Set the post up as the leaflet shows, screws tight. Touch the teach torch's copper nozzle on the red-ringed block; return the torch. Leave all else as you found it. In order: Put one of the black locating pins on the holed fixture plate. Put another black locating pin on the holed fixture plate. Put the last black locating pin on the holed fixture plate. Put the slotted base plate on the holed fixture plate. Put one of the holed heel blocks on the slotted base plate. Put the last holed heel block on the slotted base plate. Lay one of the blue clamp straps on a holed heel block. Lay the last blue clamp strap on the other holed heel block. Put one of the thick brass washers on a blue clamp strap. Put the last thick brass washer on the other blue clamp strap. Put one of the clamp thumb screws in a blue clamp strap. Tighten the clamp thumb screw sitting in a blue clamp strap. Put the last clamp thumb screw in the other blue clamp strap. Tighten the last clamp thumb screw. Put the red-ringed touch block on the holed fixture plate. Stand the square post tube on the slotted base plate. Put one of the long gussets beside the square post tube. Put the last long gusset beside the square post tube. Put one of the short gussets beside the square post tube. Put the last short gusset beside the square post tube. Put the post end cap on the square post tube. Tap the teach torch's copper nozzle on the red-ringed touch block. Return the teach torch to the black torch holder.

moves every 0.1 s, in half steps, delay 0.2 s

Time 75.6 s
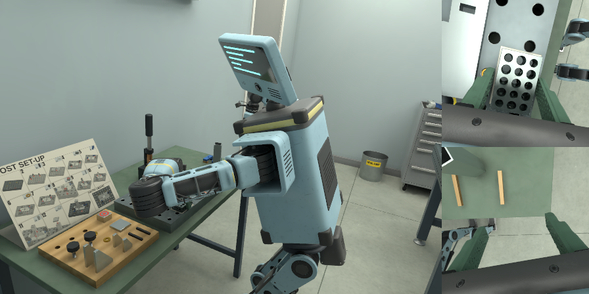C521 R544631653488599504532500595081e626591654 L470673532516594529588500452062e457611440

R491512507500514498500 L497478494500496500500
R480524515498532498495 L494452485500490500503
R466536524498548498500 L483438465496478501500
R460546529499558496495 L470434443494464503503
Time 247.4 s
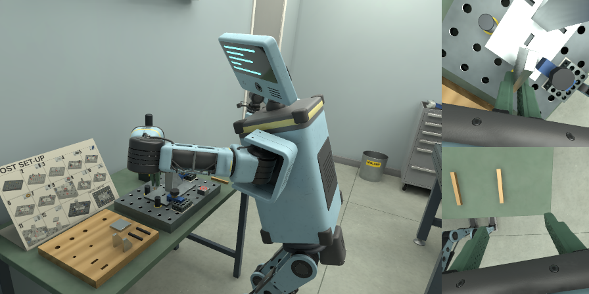C521 R546631652488599504533500594079e628591653 L443654540504598519598500478007e451585458

L508550517502522500500
L505534507502510500500
hold
hold
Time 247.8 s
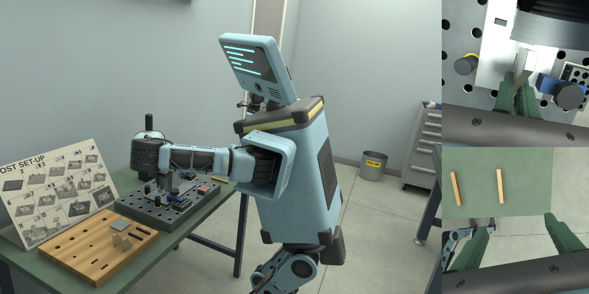C521 R546631652488599504533500594079e628591653 L446665547509598517588500452007e451591464

hold
hold
L502502502
L503506506500498502500
L501508506
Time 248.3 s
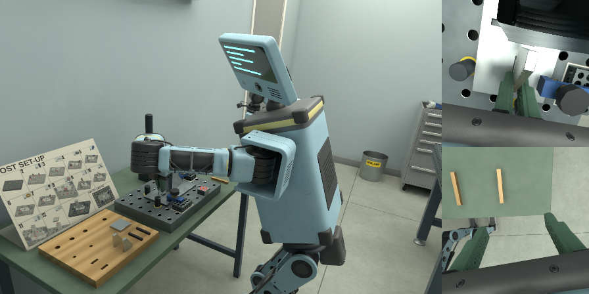C521 R546631652487599504533500594079e628591653 L446665547509598517588500452007e451591464

L502508502
L500510500
L500510500
L500510500
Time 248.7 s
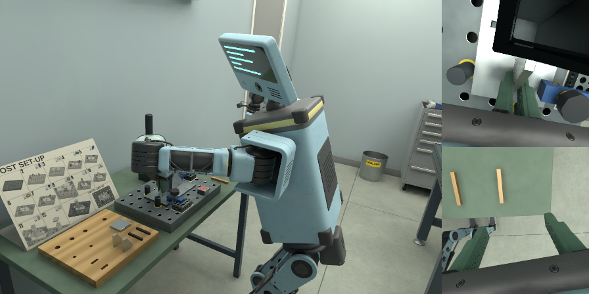C521 R546631652487599504533500594079e628591653 L446667548508598517588501453007e450592466

L500510500
L500510500
L500508500
L500508500
